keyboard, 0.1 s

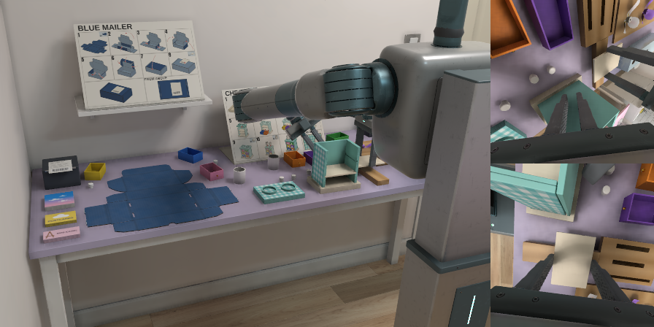R 466 707 1707, 0 100 0, -36 0 93, 83. L 306 678 1654, 60 73 -33, 80 -54 27, 20. Base. Camera 762, 1 39 92, 100 -1 0

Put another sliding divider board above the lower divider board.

R> d4 r2 s18 x10 L> r4
